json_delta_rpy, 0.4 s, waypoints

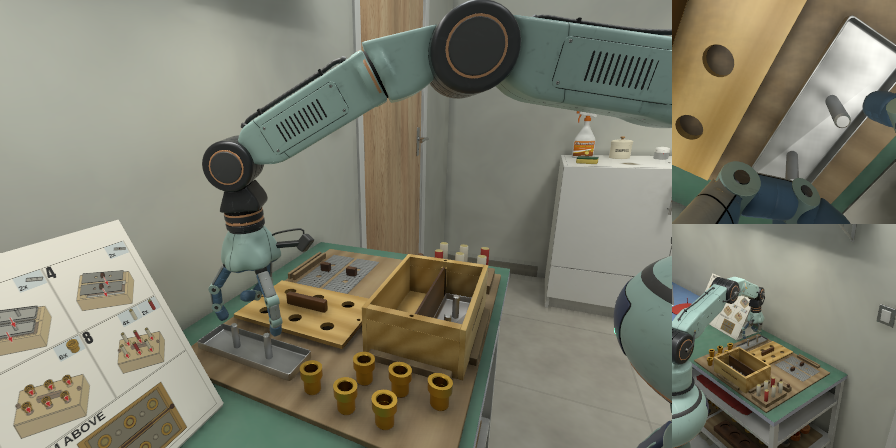R 536 410 79, 1 -5 -100, -29 96 -5, 87, tips 0 27 99, 55 32 147, -55 32 147. Base. Camera 42 701 399, 68 -66 -30, -71 -71 -5

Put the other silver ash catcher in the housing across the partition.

{"arm": {"position": {"x": 1.0, "y": 0.4, "z": -3.9}, "rotation": {"roll": 0.1, "pitch": -0.2, "yaw": -0.1}, "thumb": {"thumb_x": 0.0, "thumb_y": -0.9, "thumb_z": -1.9}, "index": {"index_x": -0.2, "index_y": -0.3, "index_z": 0.6}, "middle": {"middle_x": 0.0, "middle_y": -0.4, "middle_z": 0.4}}}
